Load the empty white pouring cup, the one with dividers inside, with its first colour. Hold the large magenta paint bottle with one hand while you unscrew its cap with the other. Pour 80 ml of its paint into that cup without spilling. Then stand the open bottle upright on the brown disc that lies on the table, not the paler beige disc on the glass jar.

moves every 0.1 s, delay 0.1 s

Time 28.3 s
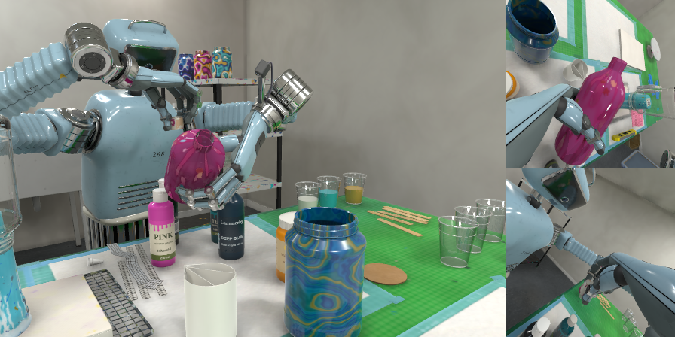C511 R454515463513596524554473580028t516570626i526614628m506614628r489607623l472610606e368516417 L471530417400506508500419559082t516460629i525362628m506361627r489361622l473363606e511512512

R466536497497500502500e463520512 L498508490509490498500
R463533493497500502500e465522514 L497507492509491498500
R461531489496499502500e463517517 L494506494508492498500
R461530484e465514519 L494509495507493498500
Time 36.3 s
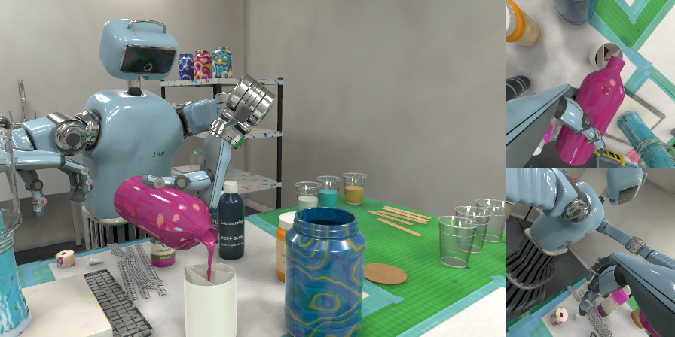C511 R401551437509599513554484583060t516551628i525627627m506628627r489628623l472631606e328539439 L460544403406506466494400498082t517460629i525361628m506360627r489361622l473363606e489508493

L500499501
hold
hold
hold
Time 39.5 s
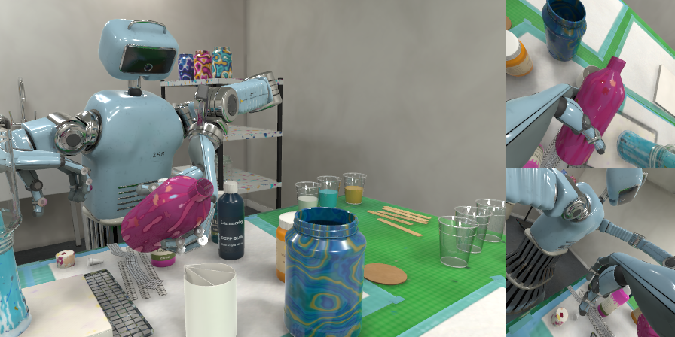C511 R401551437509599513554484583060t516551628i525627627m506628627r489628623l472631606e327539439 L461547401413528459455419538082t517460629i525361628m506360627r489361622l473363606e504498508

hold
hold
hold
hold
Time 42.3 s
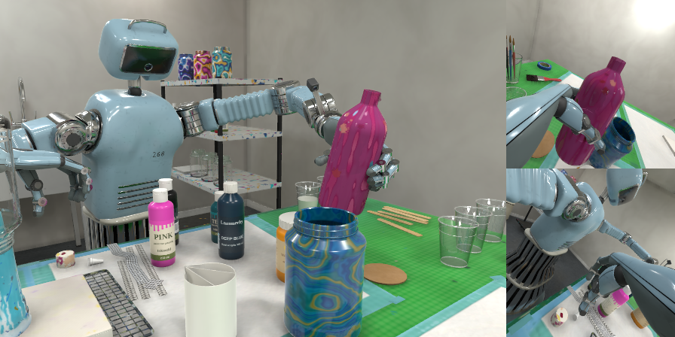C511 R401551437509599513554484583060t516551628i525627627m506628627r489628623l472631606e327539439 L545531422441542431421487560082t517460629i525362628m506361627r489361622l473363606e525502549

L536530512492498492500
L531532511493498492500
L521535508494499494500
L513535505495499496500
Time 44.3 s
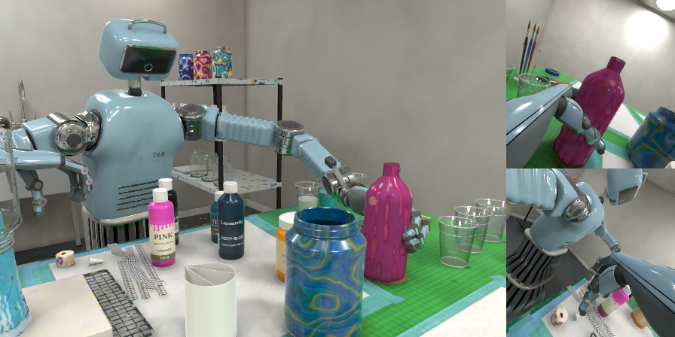C511 R401551437509599513554484583060t516551628i525627627m506628627r489628623l472631606e327539439 L562565428449540423419508558082t517460629i525362628m506361627r489361622l473363606e526532551

hold
hold
hold
hold
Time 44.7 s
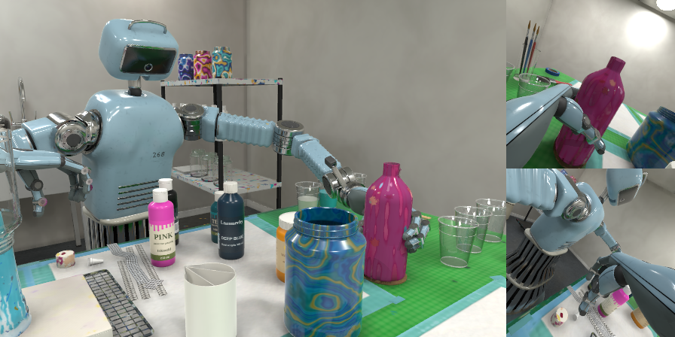C511 R401551437509599513554484583060t516551628i525627627m506628627r489628623l472631606e327539439 L562565428450540423419508558082t517460629i525362628m506361627r489361622l473363606e526532551

hold
hold
L499499501t500490500i500511501m500506500r500503500
Lt500496500i500505500m500503500r500501500
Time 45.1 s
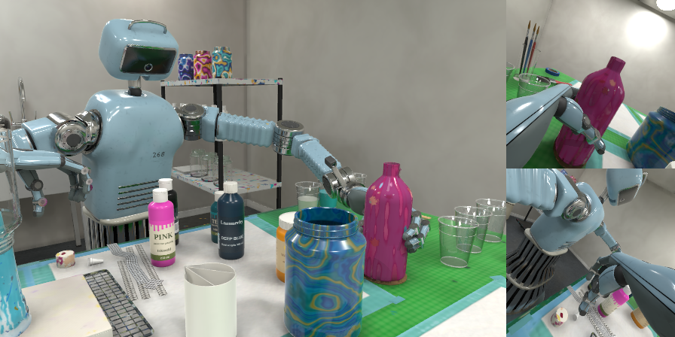C511 R401551437509599513554484583060t516551628i525627627m506628627r489628623l472631606e327539439 L562565428450540423419508558082t517460629i525362628m506361627r489361622l473363606e526532551

Lt500500501i500499500m500499500r500499500l500499500
Lt500500501i500497500m500497500r500497500l500497500
Lt500502500i500496500m500496500r500496500l500497500
Lt500511498i500485500m500485500r500487500l500486499
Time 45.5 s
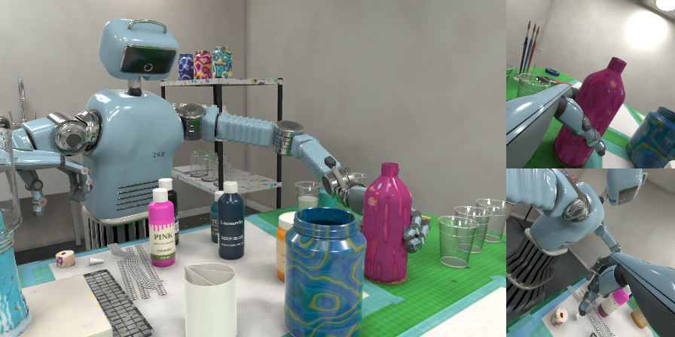C511 R401551437509599513554484583060t516551628i525627627m506628627r489628623l472631606e327539439 L562565428450540423419508558087t516462629i524358628m506358627r488359622l472361606e526533551

Lt500518496i500484499m501484499l499480493
Lm501490499l500487496
Lt500509498i500498500m500499500r500495500l500498499
Lt500502500l501502502
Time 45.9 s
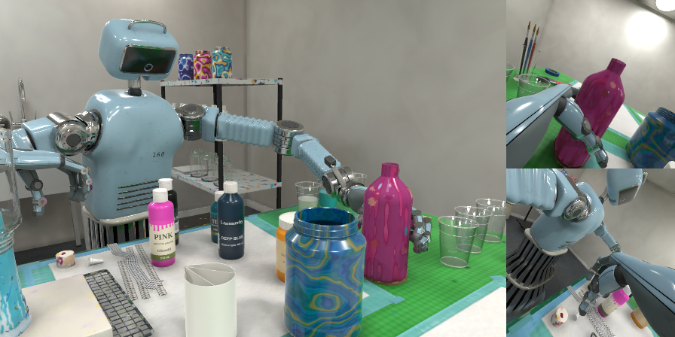C511 R401551437509599513554484583060t516551628i525627627m506628627r489628623l472631606e327539439 L562564428450540423419508558108t516478626i525342627m507343627r488347622l472342601e526532551

L500500500l500501501
Lt500499500i500501500l500501501
Ll500500501
hold
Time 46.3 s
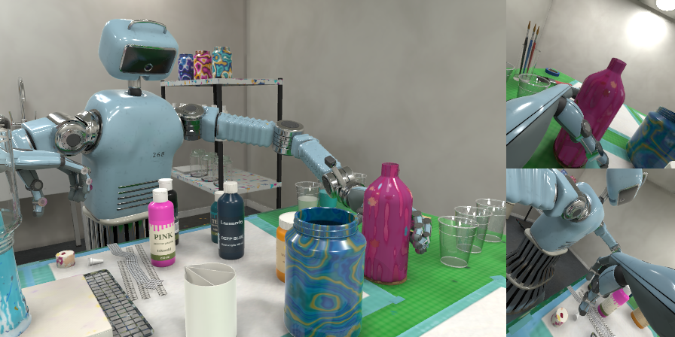C511 R401551437509599513554484583060t516551628i525627627m506628627r489628623l472631606e327539439 L562565428450540423419508558108t516478626i525344628m506345627r488344622l472345603e526532551

hold
hold
hold
Ll500499499
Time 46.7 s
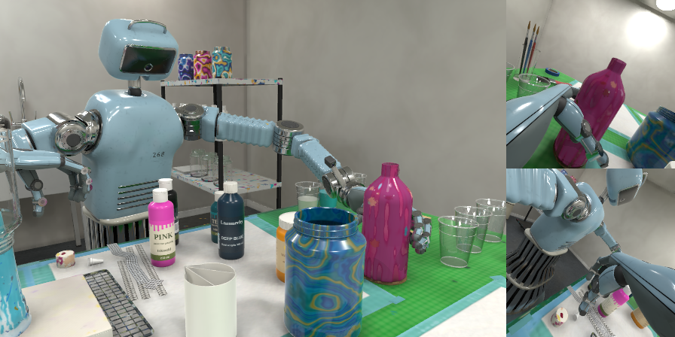C511 R401551437509599513554484583060t516551628i525627627m506628627r489628623l472631606e327539439 L562565428450540423419508558108t516477626i525345627m506345627r488344622l472345604e526532551

hold
hold
hold
L501498502
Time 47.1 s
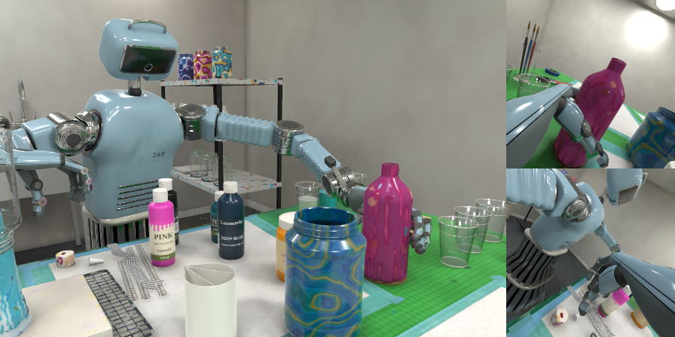C511 R401551437509599513554484583060t516551628i525627627m506628627r489628623l472631606e327539439 L562565428450540423419508558108t516477626i525345627m506345627r488344622l473346605e526532551

L503495504
L505490507
L507486510
L511481514
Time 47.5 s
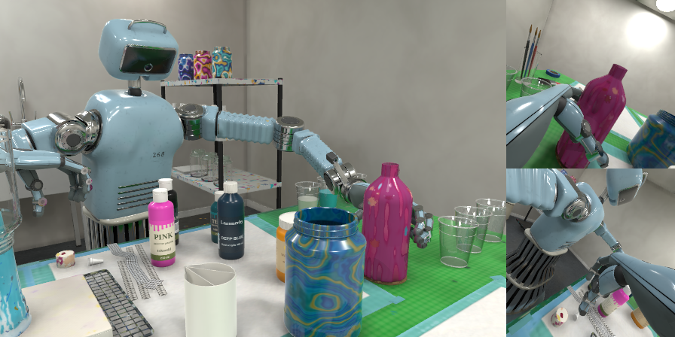C511 R401551437509599513554484583060t516551628i525627627m506628627r489628623l472631606e327539439 L564562430450540423419508558108t516477626i525345627m506345627r488344622l473346605e527529552

L514476518
L518472523
L523472527
L525475528
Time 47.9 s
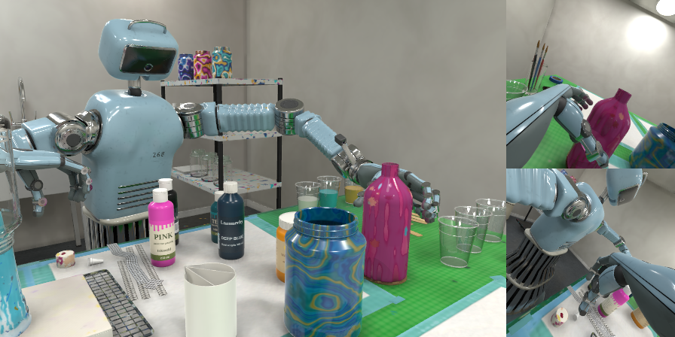C511 R401551437509599513554484583060t516551628i525627627m506628627r489628623l472631606e327539439 L571551438450540423419508557108t516477626i525345627m506345627r488344622l473346605e527516555

L523481526
L518488520
L511493512
L505497505
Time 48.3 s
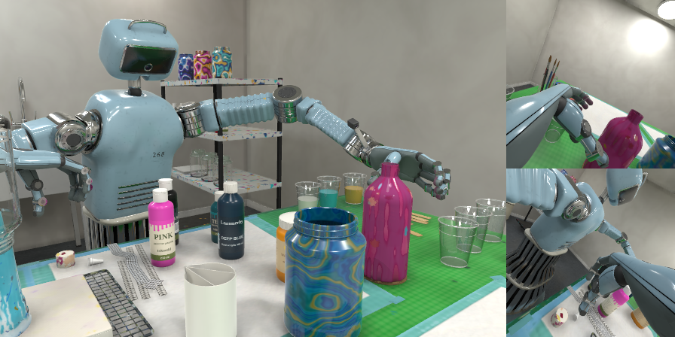C511 R401551437509599513554484583060t516551628i525627627m506628627r489628623l472631606e328539439 L580544449450540423419508558108t516477626i525345627m506345627r488344622l473346605e527507558

L502498502
hold
hold
hold
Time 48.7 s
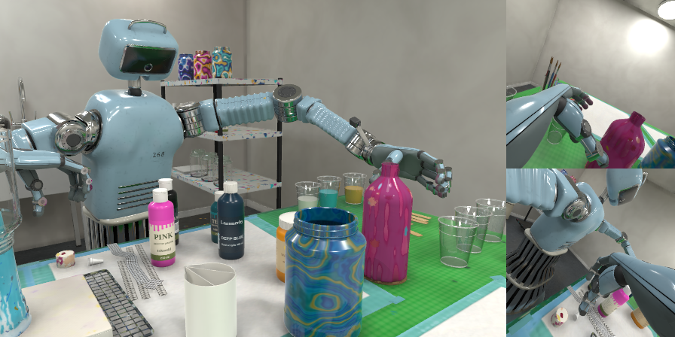C511 R401551437509599513554484583060t516551628i525627627m506628627r489628623l472631606e327539439 L581543450450540423419508558108t516477626i525345627m506345627r488344622l473346605e526506559

hold
L499500500
L499500499
hold
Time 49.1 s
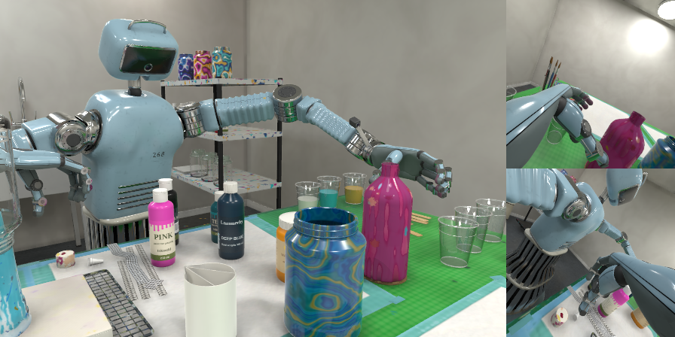C511 R401551437509599513554484583060t516551628i525627627m506628627r489628623l472631606e327539439 L580543449450540423419508558108t516477626i525345627m506345627r488344622l473346605e526506559

hold
hold
hold
hold
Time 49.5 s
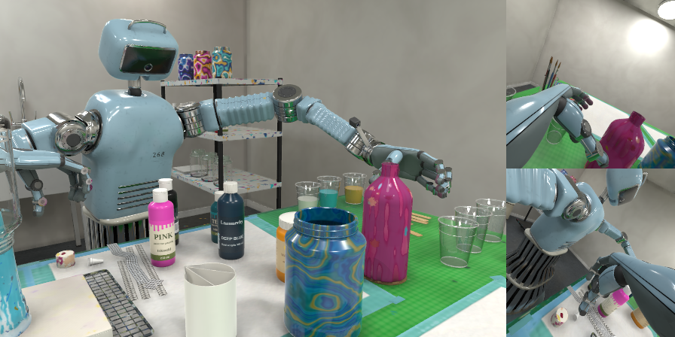C511 R401551437509599513554484583060t516551628i525627627m506628627r489628623l472631606e327539439 L580543449450540423419508558108t516477626i525345627m506345627r488344622l473346605e526506558

hold
hold
hold
hold
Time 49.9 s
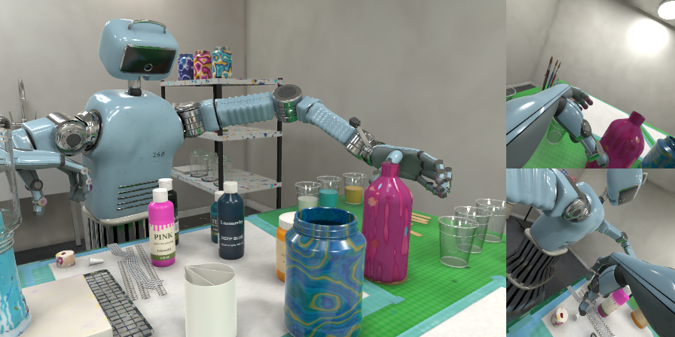C511 R401551437509599513554484583060t516551628i525627627m506628627r489628623l472631606e327539439 L580543449450540423419508558108t516477626i525345627m506345627r488344622l473346605e526506558

hold
hold
hold
hold
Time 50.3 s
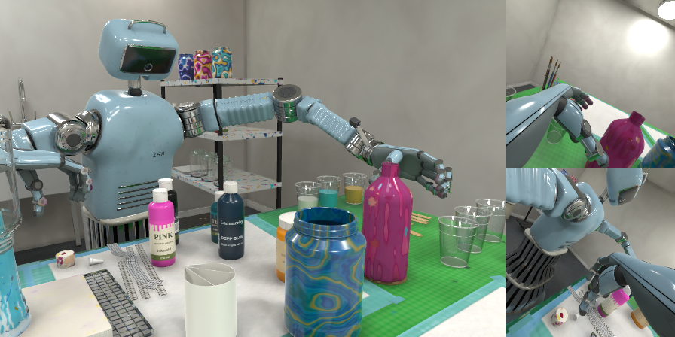C511 R401551437509599513554484583060t516551628i525627627m506628627r489628623l472631606e327539439 L580543449450540423419508558108t516477626i525345627m506345627r488344622l473346605e526506558

hold
hold
hold
hold
